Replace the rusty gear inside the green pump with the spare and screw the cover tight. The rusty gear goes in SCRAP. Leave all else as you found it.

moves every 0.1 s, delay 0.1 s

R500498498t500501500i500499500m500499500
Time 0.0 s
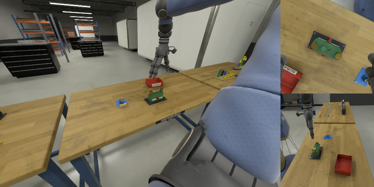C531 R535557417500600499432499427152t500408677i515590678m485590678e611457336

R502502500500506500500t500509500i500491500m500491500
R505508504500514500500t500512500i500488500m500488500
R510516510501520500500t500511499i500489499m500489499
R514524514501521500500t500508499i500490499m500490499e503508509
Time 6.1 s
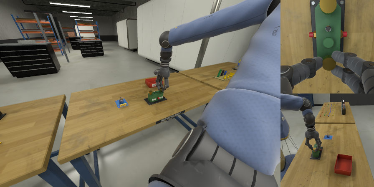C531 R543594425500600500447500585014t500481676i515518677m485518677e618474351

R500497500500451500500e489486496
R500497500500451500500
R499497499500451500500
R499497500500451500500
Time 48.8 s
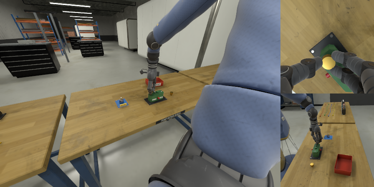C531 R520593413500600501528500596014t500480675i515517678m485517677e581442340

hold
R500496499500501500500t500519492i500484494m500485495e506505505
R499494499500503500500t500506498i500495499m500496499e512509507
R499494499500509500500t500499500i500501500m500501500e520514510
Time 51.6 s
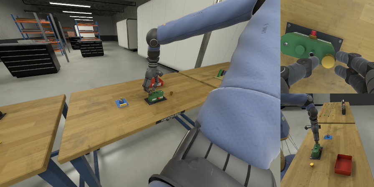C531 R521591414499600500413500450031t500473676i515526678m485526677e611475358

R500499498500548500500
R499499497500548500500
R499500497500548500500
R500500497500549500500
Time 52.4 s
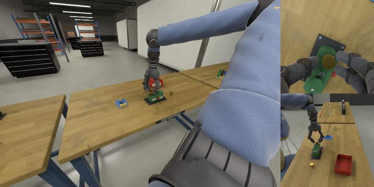C531 R520592414500600500440500580031t500473676i515526678m485526677e615483363

R499500498501548500500
R499499498501545500500
R499498498500529501500
hold
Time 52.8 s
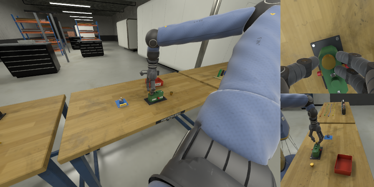C531 R520593413500600500496500600031t500473676i515526678m485526677e616487365

R500498499500501500500
R500498499
Rt500504500i500497500m500497500
R500499498500499500500t500505500i500496500e498495498
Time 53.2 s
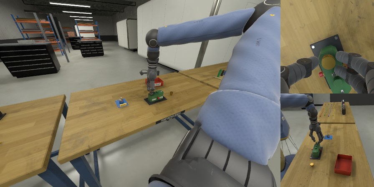C531 R520593414500600500497500600030t500473676i515526678m485525677e616487365

R500498498500498500500i500496500m500496500e495489496
Rt500505500i500496500m500496500e497493497
Rt500505500i500496500
Ri500496500m500496500
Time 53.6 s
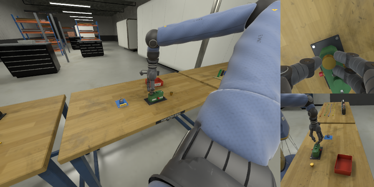C531 R520593413500600500495500600020t500479677i515521678m485522678e615483363

R500499499500499500500t500501500i500500501m500501500
R500499499500493500500t500507497i500496498m500496498
R500499499500485500500t500513494i500491496m500491497
R501499499500471500500t500518492i500487495m500488496
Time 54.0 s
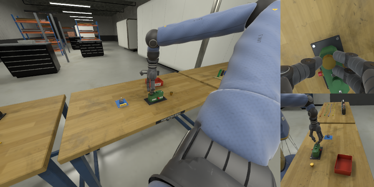C531 R520593413500600500484500599017t500480676i515519677m485520677e614483363

R501498499500458500500t500517493
R501498500501452499500
R500498500501451499500
R500498500500451500500
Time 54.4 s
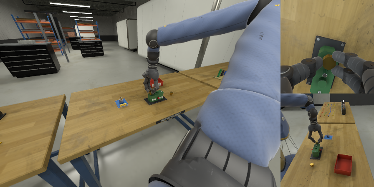C531 R520593414500600500427500568016t500481676i515519677m485520677e613479361

R500498500500451500500e496491495
R500498500500451500500
R499498500500451499500
R499498500500452499500
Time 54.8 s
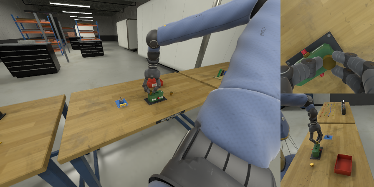C531 R521593414500600500400500501016t500481676i515518677m485519677e610475359

R498498499500452500500
R498498499500451500500e494490495
R498498499500451500500
R498498499500451500500
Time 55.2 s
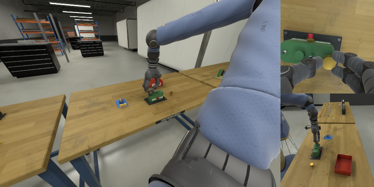C531 R520593415500600500424500435016t500480676i515518677m485519677e607469356

R498498498500451500500
R498498498500451500500
R498498498500451499500e490488495
R498498497500451499500
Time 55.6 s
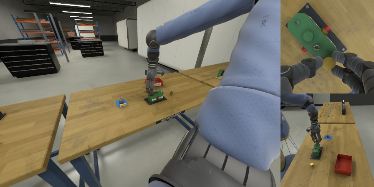C531 R520593415500600500487500401016t500481676i515518677m485519677e603464354

R498498497500452500500
R498498497500452500500
R499497497500451500500e490489495
R499498497500451500500
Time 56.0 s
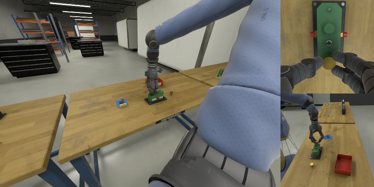C531 R520592415500600500556500417016t500481676i515518677m485519677e599459351

R499498496500451500500
R500497496500451500500
R500498497500452500500
R500498497500452500500e487489494
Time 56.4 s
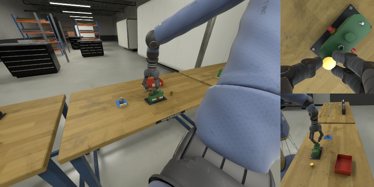C531 R519593414500600500597500475016t500481676i515518677m485519677e595455348

R500497497500451499500
R501497497500451499500
R501497497500451500500
R501496498500451500500
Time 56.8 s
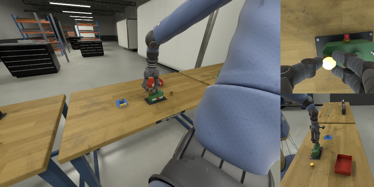C531 R520592414500600500589500546016t500481676i515518677m485519677e590449345

R502496498500452500500
R501495498500452500500
R501495499501452500500
R501495499501467500500
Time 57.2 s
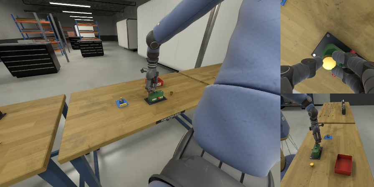C531 R520592413500600500536500593016t500481676i515518677m485519677e585445341

hold
R500495500500498500500
hold
R500498498
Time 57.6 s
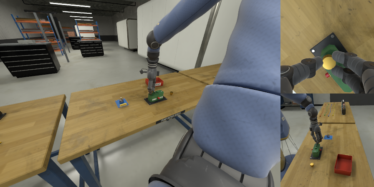C531 R520592413500600500524500597016t500480676i515518677m485519677e584444341

hold
hold
R500498499500500500500
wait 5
R500496499500501500500t500509496i500494498m500494498e505505505
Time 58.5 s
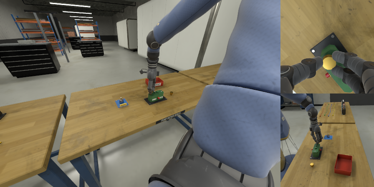C531 R520592413500600500525500597016t500481676i515518677m485519677e584444341

R500495500500503500500t500501500i500499500m500499500e511509507
R500495500501509500500t500499500i500501500m500501500e518515510
R500495499501515500500t500498500i500503500m500503500e525521514
R500496499500525500500t500498499i500504500m500504500e527525517
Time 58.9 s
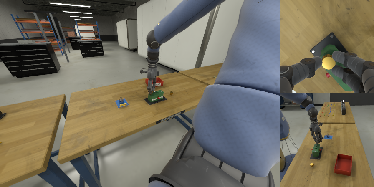C531 R520592414500600500533500594019t500478677i515519678m485521678e591449344

R500498499500534500500t500495499i500506500m500505500e519521515
R499499499500539500500m500503500
R498498498500543500500m500502500
R498498498500547500500
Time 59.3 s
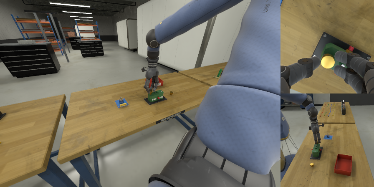C531 R520591414500600500575500566029t500473676i515525678m485525678e598456348

R500499499500548500500
R500499500500548501500
R500498500501549501500
R501499499500549500500
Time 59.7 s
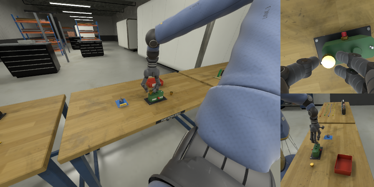C531 R519591414499600500600501500030t500473676i515526678m485525678e603462352

R500498499500549500500
R499498500500549500500e506511508
R501498499500548500500
R501499499500548500500
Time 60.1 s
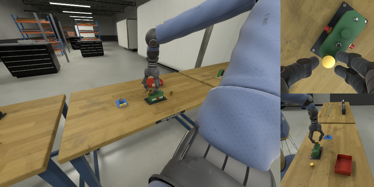C531 R519591415500600500574500433030t500473676i515526678m485526678e606466354

R501499499500549500500
R500498499500548500500
R501499498501546500500e505508505
R501499498501545500500e501502501
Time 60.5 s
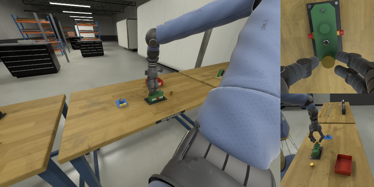C531 R520591415500600500512500401030t500473676i515526678m485526678e608471357

R500498498500546500500
R500498498500548501500
R501498498500548501500
R502499498500548500500e506511506
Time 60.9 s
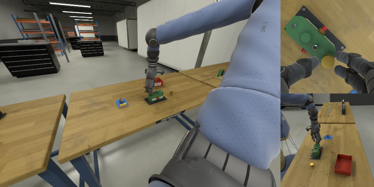C531 R520591415500600500445500417030t500473676i515526678m485526678e611474358

R501499498500549500500
R499499497500549500500
R500499497500549500500
R500499498500548500500
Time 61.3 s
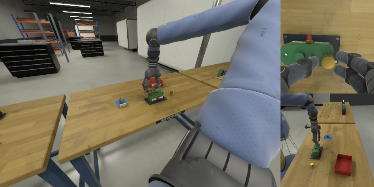C531 R520591414500600500403500474030t500473676i515526678m485526678e613478360

R500500498500548501500
R500500498500549501500e505511506
R500500497500549500500
R499499497501547500500
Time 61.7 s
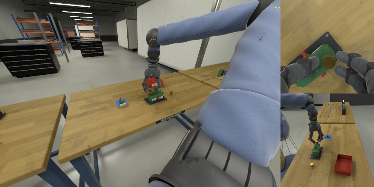C531 R520592414500600500411500545030t500473676i515526678m485526678e614483362

R499499498501546500500e497496498
R499498499500546500500e495490496
R499498498500546501500
R499499498500546501500
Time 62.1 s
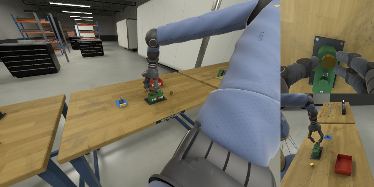C531 R520592414500600500461500592030t500473676i515526678m485526678e614482362

R500499499500532500500
R500499499500513500500
hold
hold
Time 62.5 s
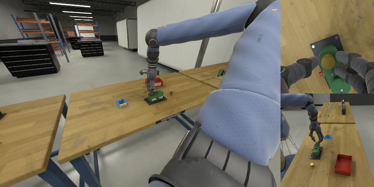C531 R520592413500600500497500600030t500473676i515526678m485526678e615484363

Rt500501500i500498500m500499500e497494497
R500498499501498500500t500504500i500495500m500496500e495489495
Re497493497
R500498498i500495500m500496500
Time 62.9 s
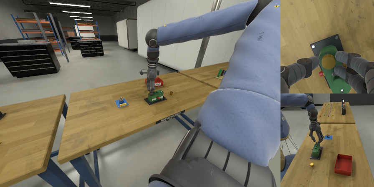C531 R520592413500600500495500600026t500475676i515523678m485524678e613480361

Rt500503500i500495500m500496500
R500499499500499500500t500503501i500500501m500496501
R500498499500493500500t500503501i500501500m500496501e495492497
R500498498500485500500t500499500i500499499m500501500
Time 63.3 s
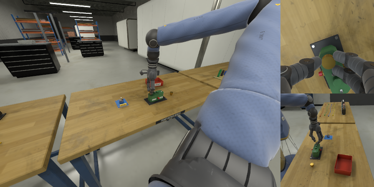C531 R520592414500600500493500600020t500478677i515521679m485520678e612478360

R500499498500471500500t500506497i500493498m500496498e496492495
R501499499500458500500t500511495i500489497m500492496
R501498499500453499500t500512495i500489496m500490496
R501498499500452499500t500513495i500489496m500490496
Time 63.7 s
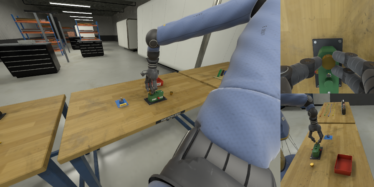C531 R520592414500600500448500585017t500479676i515518678m485519677e610473358

R500498499500452499500t500515494i500488496m500489496
R500497499500453500500e499499500
R500497499500454500500m500489496
R500498499500454500500
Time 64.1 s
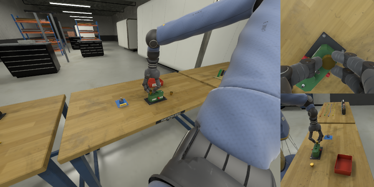C531 R520592414500600500405500531016t500480676i515517677m485518677e609471356

R500497499500453499500
R500497499500452499500
R499498499500451499500
R499497499500451500500
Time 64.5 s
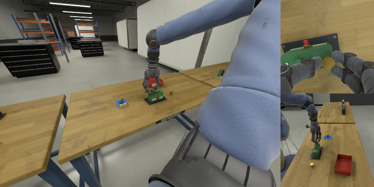C531 R521592414500600500408500461016t500479676i515517677m485518677e606467354

R499497499500451500500e491490495
R499497499500451500500
R499497499501451499500
R499497499501451499500
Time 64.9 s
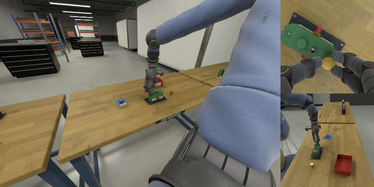C531 R520592414500600500457500410016t500479676i515517677m485518677e602461352

R499497498500452500500e490489496
R499497498500452500500
R498497498500451500500
R498497498500451500500
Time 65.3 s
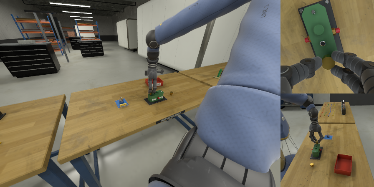C531 R520592414500600500528500404016t500479676i515517678m485518677e597456349

R499497498500451500500
R499497497501451500500e487489493
R499497497501452500500
R499497497500452500500
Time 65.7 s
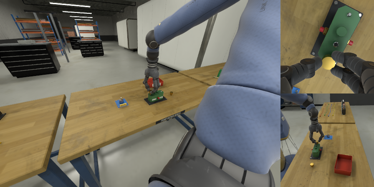C531 R520592414500600500585500447016t500479676i515517678m485518677e592451346

R499497497500451500500
R499497497500451500500
R500497497500451499500
R500497497500451499500
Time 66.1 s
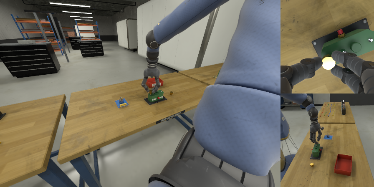C531 R519592414500600500599500517015t500480676i515518678m485518677e586446343

R500496497500452500500e486490494
R501496498500452500500t500515494i500487495e487491494
R501495498500451500500e492495497
R501494498500451500500e499499499
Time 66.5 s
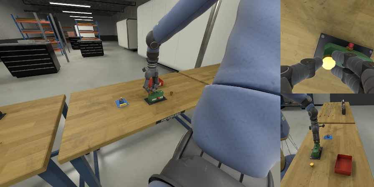C531 R520592414500600500562500578015t500480676i515518678m485518677e581442340

R501495498500464500500e501501501
R500495498500484500500e501502502
hold
hold
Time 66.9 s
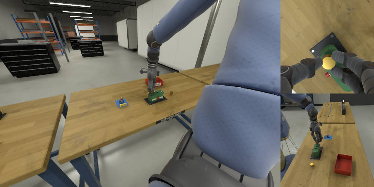C531 R520592413500600500525500597016t500480676i515518678m485518677e581442339

R500498498500500500500
hold
hold
hold
R500496499500501500500t500512495i500490496m500491497e505505505
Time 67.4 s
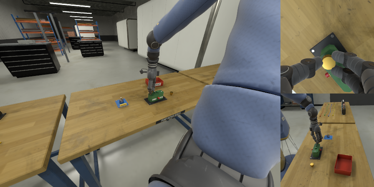C531 R520592413500600500525500597015t500480676i515518678m485518677e581442340

R500495499500503500500t500505498i500496498m500497499e511509507
R500495499500508500500t500499500i500501500m500501500e519514510
R500495498500515500500t500498500i500502500m500502500e526521515
R500496498500525500500t500497500i500503500m500503500e527524517
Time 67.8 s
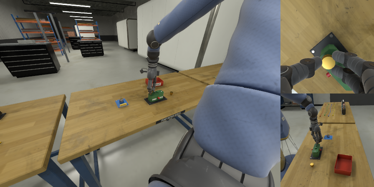C531 R520591414500600500537500593020t500478676i515519678m485520678e589448343

R500498499500534500500t500497500i500504500m500504500e519520515
R499499499500539500500t500496500i500507500m500504500
R498499499500543500500i500505500m500504500
R499499499500547500500t500498500
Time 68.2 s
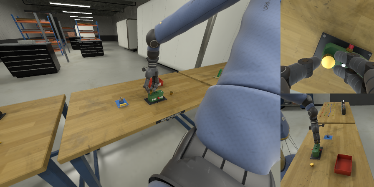C531 R520591414500600500581500559029t500474676i515525678m485525678e596454347

R500499499501548500500
R500498500501548500500
R500498499500549500500t500499500
R500499499500549501500
